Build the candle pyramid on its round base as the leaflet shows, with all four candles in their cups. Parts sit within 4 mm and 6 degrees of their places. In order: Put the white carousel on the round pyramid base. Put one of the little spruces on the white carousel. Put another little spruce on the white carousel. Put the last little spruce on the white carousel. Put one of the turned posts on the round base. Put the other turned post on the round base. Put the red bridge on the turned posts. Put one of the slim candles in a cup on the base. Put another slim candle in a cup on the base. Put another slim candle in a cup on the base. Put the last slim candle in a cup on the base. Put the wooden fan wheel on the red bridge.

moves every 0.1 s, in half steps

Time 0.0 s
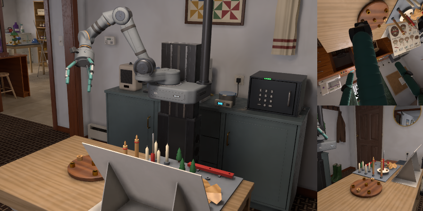C516 R409586643505573432597513521128e455503685

hold
B500505500
B500519500
B500534500
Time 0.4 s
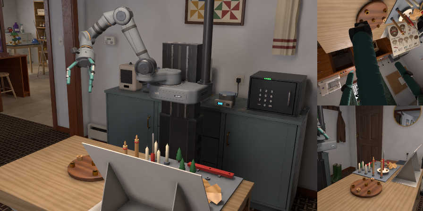C516 R412586641506573432597512521128e458503684

B500544500
B500545500
B500536500
B500518500
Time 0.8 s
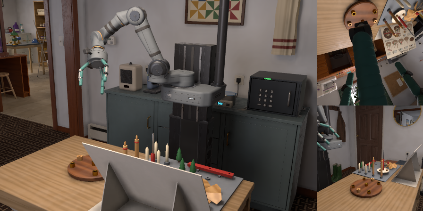C516 R429586632505573432597513521128e474503675

hold
hold
hold
hold
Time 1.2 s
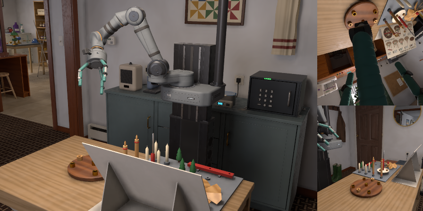C516 R427586633505573432597513521128e474503675

hold
hold
hold
R518500480501498502460
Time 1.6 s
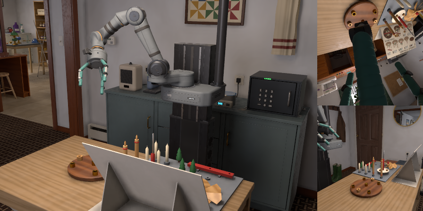C516 R427586632505573432597513521128e474503674

R539498456503496505460
R555498440507490512460
R559498435511484519460
R553498441513480525460
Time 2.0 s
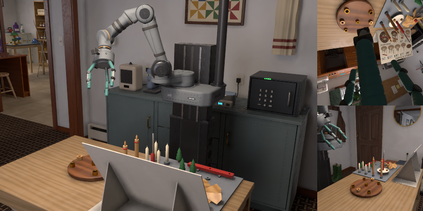C516 R439586619503577437593522531105e486500666

R547498449514478527460
R544498453513478525460
R543498451513478525467
R543498451514476527500
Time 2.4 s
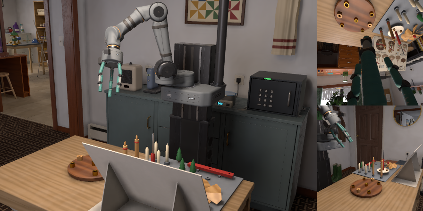C516 R448585609497583444580535548069e501497659

R543498451514476527500
R543498451514478527500
R541498452514478527500
R544498453514478527500
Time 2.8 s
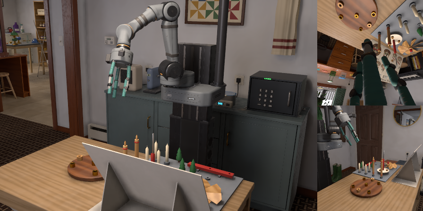C516 R458585598488587452562544565058e514497655

R542498454514478527500
R541498452514478527500
R543498451514478527500
R543500451513478525500
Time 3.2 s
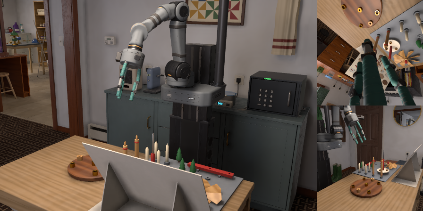C516 R467585588478588459541547578058e525497652

R543500451513478525500
R543498451514478527500
R543498451514478527500
R546500452514478527500
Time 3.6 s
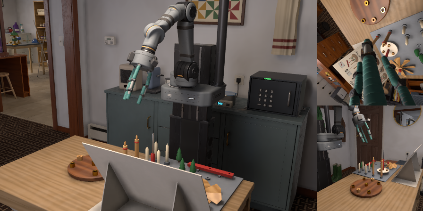C516 R476585577467587464519544588058e534497647

R546502452514478527500
R546504452512478528500
R544506453514478527500
R545510455514476527500
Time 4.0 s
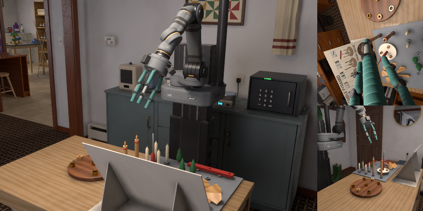C516 R484585568457584466498537593058e542498640

R545516457514476527500
R547524461514478527500
R545530466514478527500
R543534470512478528500
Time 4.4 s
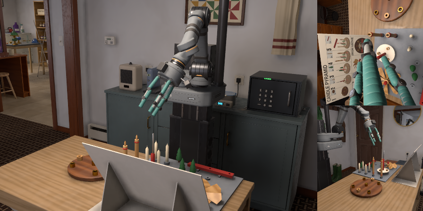C516 R495591558446577466474523594058e549502632

R540540474514478527500
R540546477514478527500
R541552478513478525500
R543562479512480523500
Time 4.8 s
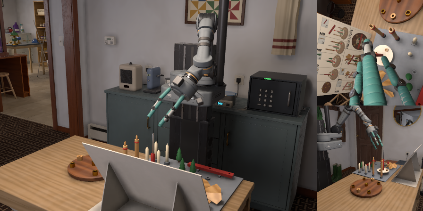C516 R503600553439570464458509590058e557509624

R543568482509484520500
R534562487505490513500
R522546494
R509524499501498502500
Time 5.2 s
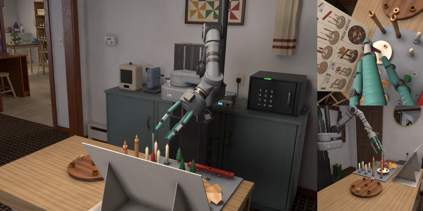C516 R510612550434565462450500587058e563519616

hold
hold
hold
R500502500
R500510500e499508498
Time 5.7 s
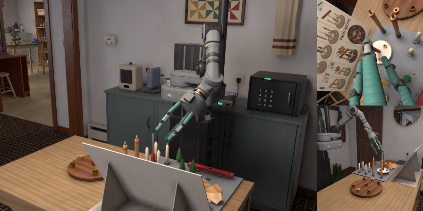C516 R510613550434565462450500586058e563519615

R500526500e499524498
R500542500e499540498
R500550500e499548498
R500550500e499548498
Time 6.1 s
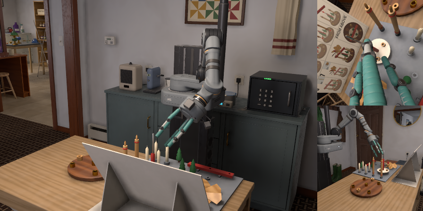C516 R510621550435565462450500586058e563527615

R498542501e499542503
R498528501e500532504
hold
hold
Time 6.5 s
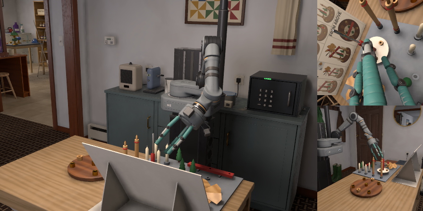C516 R510628550434565462450500586058e563534615

hold
hold
hold
R486510488
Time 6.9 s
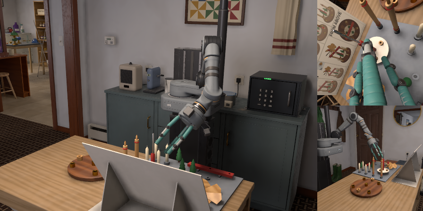C516 R510628550435565462450500586058e563533615

R468520477
R454534469
R451544468
R456542473
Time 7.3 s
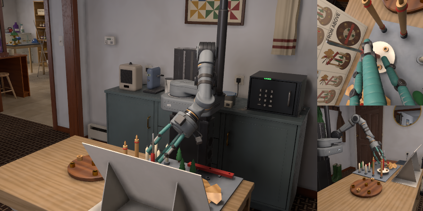C516 R500636544434565463450499587058e557540608

R464536479
R472526484
R478520487
R489512493
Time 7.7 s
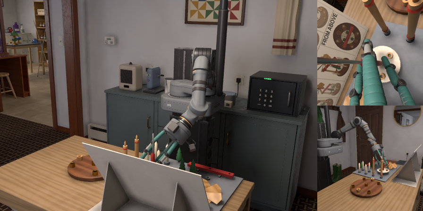C516 R495641540434565462450500587058e552546604

hold
hold
R500498500500500500460
R500500500500500500460
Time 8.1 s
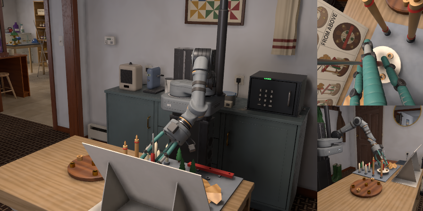C516 R494641540434565462450500587054e551546604

R500500500500500500460
R500500500500500500462
R500500500
hold
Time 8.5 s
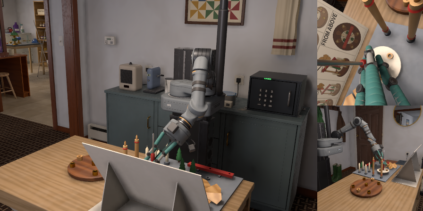C516 R495641540434565462450500587024e551546604

hold
hold
hold
hold
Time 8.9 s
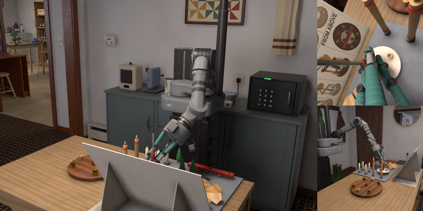C516 R495641540434565462450500587023e551546604

hold
hold
R500478500
R500450500
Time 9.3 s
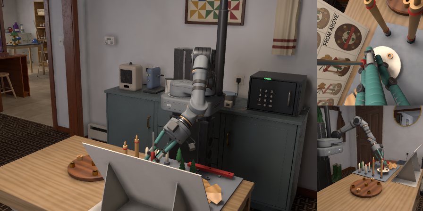C516 R495640540434565462450500586023e552545604

R498424501
R495406503
R490398506500496500500
R482394508500490500500
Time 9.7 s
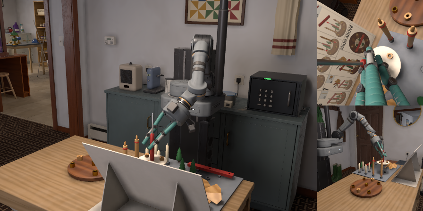C516 R494621541435565461449500586023e552532612

R471396515500484500500
R462402522500480500500
R447416532500478500500
R433434540500476500500
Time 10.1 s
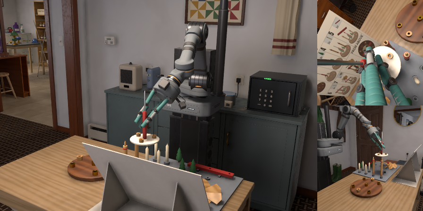C516 R484598547442565451435499576023e547519627

R418458546500476500500
R408482550500478500500
R406502549499478498500
R408516545500478500500
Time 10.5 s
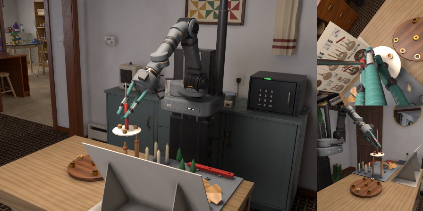C516 R465596558452566442423500564023e536515637

R412528543500478500500
R415538541500478500500
R416548538500478500500
R420556538500478500500
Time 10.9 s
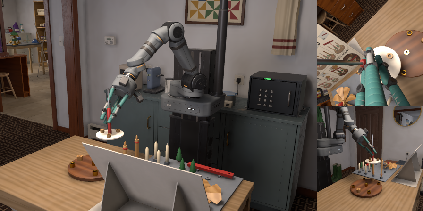C516 R447606566462567436413499550023e519520637

R426560537500478500500
R430566535500478500500
R437574530499482503500
R447576524499486503500
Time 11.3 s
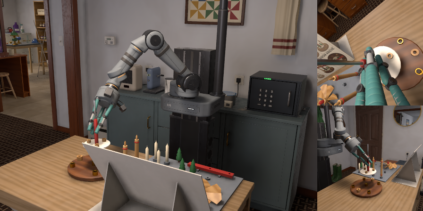C516 R434619573472567431407499537023e496529637

R468564517
R485546509
R495524503
hold
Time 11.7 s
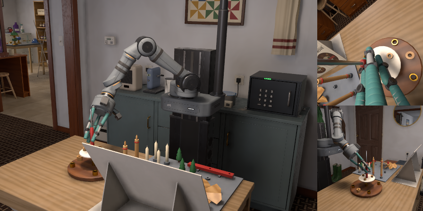C516 R429629575473567430406498534023e487537637

hold
R503500501
R503502501
R503506505
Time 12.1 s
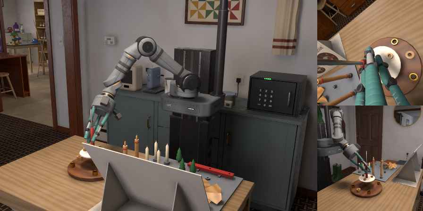C516 R429630576473567430406498534023e488537637

R505512509502502499500
R504516507
R501518502
R500518500
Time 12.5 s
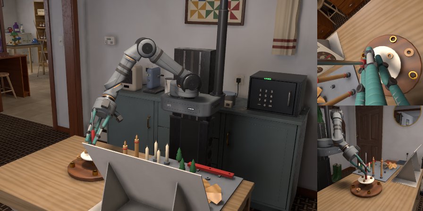C516 R430633577473567431406499535023e487538637

R500520500
R500524500
R500526500
R500516500
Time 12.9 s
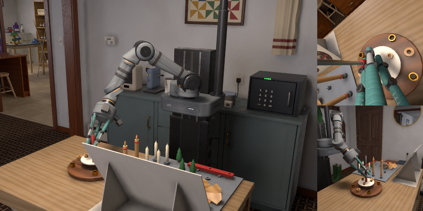C516 R430638577473567431406498535023e485542637

hold
R501500502
hold
R502500499499500498522
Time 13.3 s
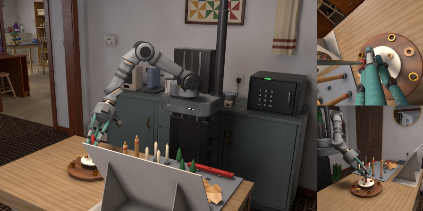C516 R430639577473567431406498535023e485542637

hold
R502500499
hold
hold
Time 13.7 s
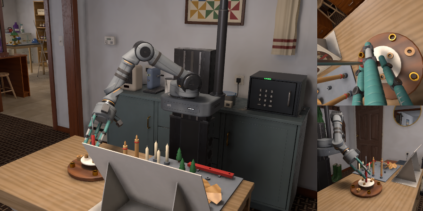C516 R430639576474567431406499535046e485542637

hold
R500498504
R505486516
R511470531
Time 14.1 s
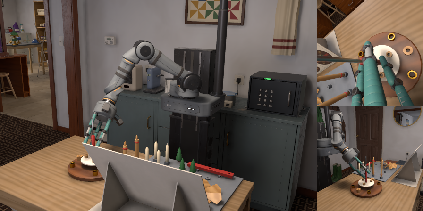C516 R431637579473567431406499535046e485541638

R516460539
R520460542
R526462545501496502500
R539466547501492502500
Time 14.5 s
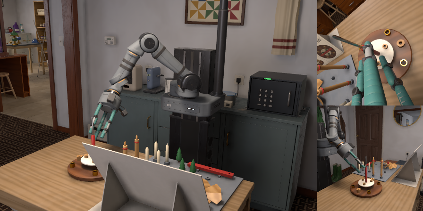C516 R435629587473567431406498535046e491533644

R559476544500482504500
R572490539501472509500
R577500531502466511500e521492527
R575504525502466508500e518498522
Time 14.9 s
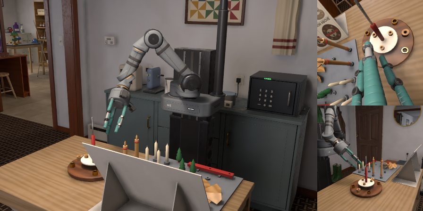C516 R451626596483567427402491515046e496529650

R576508522502466508500
R576508522503464510500
R575510521503464510500
R575510521502466511500
